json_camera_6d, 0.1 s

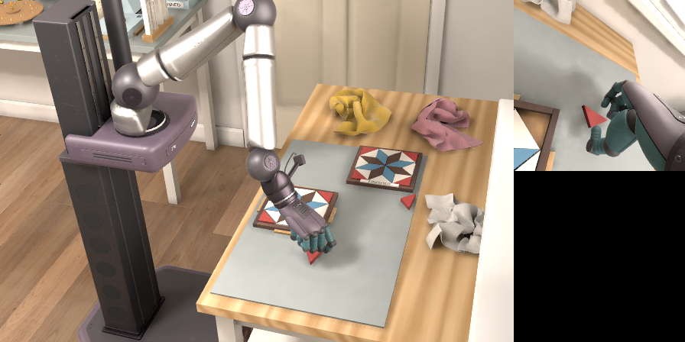R 128 180 1636, 7 81 58, 80 30 -52, 22, tips 17 21 106, 17 73 108, 6 44 74, -10 40 66, -22 39 60. Base. Camera 1123, -7 -82 -57
{"arm": {"position": [0.128, 0.180, 1.636], "rotation": [0.601, -0.496, 0.627, 0.796, 0.302, -0.524], "gripper": 0.022, "thumb": [0.017, 0.021, 0.106], "index": [0.017, 0.073, 0.108], "middle": [0.006, 0.044, 0.074], "ring": [-0.010, 0.040, 0.066], "little": [-0.022, 0.039, 0.060]}, "base": [0.000, 0.000, 0.000]}

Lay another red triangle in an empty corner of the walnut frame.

{"arm": {"position": [0.128, 0.186, 1.641], "rotation": [0.600, -0.496, 0.628, 0.797, 0.301, -0.524], "gripper": 0.022, "thumb": [0.017, 0.021, 0.106], "index": [0.016, 0.073, 0.108], "middle": [0.006, 0.044, 0.073], "ring": [-0.010, 0.040, 0.066], "little": [-0.021, 0.039, 0.060]}, "base": [0.000, 0.000, 0.000]}
